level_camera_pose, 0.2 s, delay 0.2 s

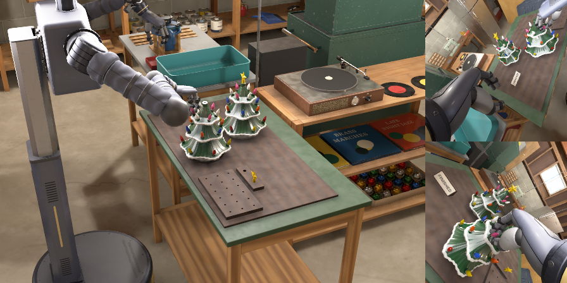R -88 1031 1948, 34 94 -4, 71 -23 67, 5, tips 15 36 125, 24 55 126, 6 57 126, -10 43 57, -22 41 52. L -249 885 2309, 1 100 0, -97 1 25, 34, tips 15 -22 124, 24 -71 125, 6 -71 125, -10 -40 66, -21 -39 59. Base. Camera 2037, 0 52 86, 100 1 0
R478758737534594496571477567005t500500500i500500500m500500500r500500500l500500500 L438721827501600500403501525034t500500500i500500500m500500500r500500500l500500500 B500500500

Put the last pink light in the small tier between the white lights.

R478757737534594496571478567022t500491500i499512500m500511500r500498504l500500503 L438721827501600500403500525034r500500499
